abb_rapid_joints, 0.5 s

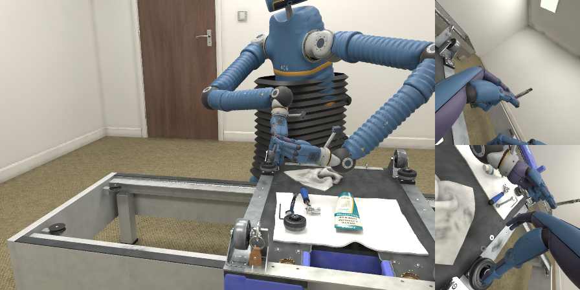R joints 80 -13 -87 89 31 -80 41, 543 445 94, 11 -14 -98, 58 81 -5, 116, tips 15 -27 139, 23 110 143, 6 109 143, -8 31 71. L joints 33 88 -57 103 66 56 104, 628 547 202, 40 -88 27, -90 -42 -5, 0, tips 16 -32 144, 14 -53 143, 7 -36 67, -10 -36 57. Torso joints 113. Camera 1417 1496 517, -49 -83 -27, -86 51 -2
T_ROB_R: MoveAbsJ [79.9,-13.1,-86.6,88.9,31.4,-79.6,41.1], vmax, fine, tool0;
T_ROB_R: g_MoveTo 116.2;
T_ROB_R: Set_thumb [15.4,-26.9,138.6];
T_ROB_R: Set_index [23.2,110.1,142.6];
T_ROB_R: Set_middle [6.1,108.8,143.2];
T_ROB_R: Set_ring [-8.5,31.5,70.9];
T_ROB_L: MoveAbsJ [32.6,88.0,-56.9,102.7,66.3,56.0,104.5], vmax, fine, tool0;
T_ROB_L: g_MoveTo 0.0;
T_ROB_L: Set_thumb [16.3,-32.0,144.3];
T_ROB_L: Set_index [14.2,-52.7,142.8];
T_ROB_L: Set_middle [6.5,-36.3,66.8];
T_ROB_L: Set_ring [-9.6,-36.1,57.2];
Set_torso [112.7];

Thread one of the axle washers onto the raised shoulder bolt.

T_ROB_R: Set_thumb [15.5,-27.2,138.4];
T_ROB_R: Set_index [23.6,110.6,142.4];
T_ROB_R: Set_middle [5.9,111.6,142.6];
T_ROB_R: Set_ring [-8.5,31.5,71.0];
T_ROB_L: Set_thumb [15.5,-53.2,142.1];
T_ROB_L: Set_index [18.8,-28.8,130.8];
T_ROB_L: Set_middle [7.4,-36.1,66.1];
T_ROB_L: Set_ring [-9.6,-36.1,57.1];
